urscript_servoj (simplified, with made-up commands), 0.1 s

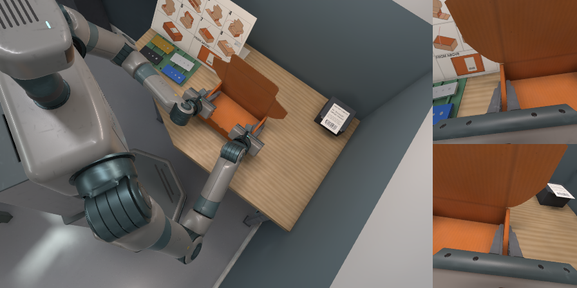R joints 8 19 -34 104 5 -47 18, 627 -79 895, 74 32 -59, 41 -91 1, 9. L joints 22 21 -74 109 -27 -100 92, 533 130 896, 74 33 -59, 41 -91 0, 9. Torso joints 916. Base. Camera 179 -359 2099, 20 23 -95, 89 -45 8
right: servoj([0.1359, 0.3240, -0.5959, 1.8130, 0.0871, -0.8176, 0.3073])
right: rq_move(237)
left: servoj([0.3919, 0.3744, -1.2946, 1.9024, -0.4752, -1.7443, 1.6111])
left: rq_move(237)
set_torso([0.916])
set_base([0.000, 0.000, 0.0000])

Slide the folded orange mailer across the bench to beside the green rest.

right: servoj([0.1386, 0.3245, -0.5987, 1.8075, 0.0895, -0.8145, 0.3044])
right: rq_move(246)
left: servoj([0.3922, 0.3735, -1.2942, 1.8968, -0.4755, -1.7406, 1.6132])
left: rq_move(245)
set_base([-0.001, -0.001, 0.0000])
